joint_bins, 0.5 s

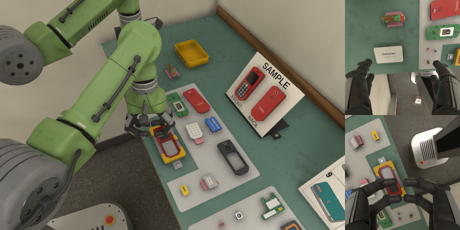R joints -47 -1 57 41 127 133 12, 391 108 81, -3 -14 -99, -97 26 0, 10, tips 18 -17 128, 18 9 127, -18 9 127, -18 -9 127. L joints 26 -24 67 63 51 -136 114, 419 366 104, 0 0 -100, 0 -100 0, 126, tips 18 74 147, 18 -74 147, -18 -74 147, -18 74 147. Torso joints 771. Base. Camera 342 -250 605, 18 59 -79, 95 -31 -1

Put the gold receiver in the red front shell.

101 132 118 120 126 119 114 30 128 128 129 128 134 132 128 133 131 128 122 132 128 128 128 128 128 128 128 255 128 128 128 128 128 128 128 128 128 128 128 128 128 128 128 128
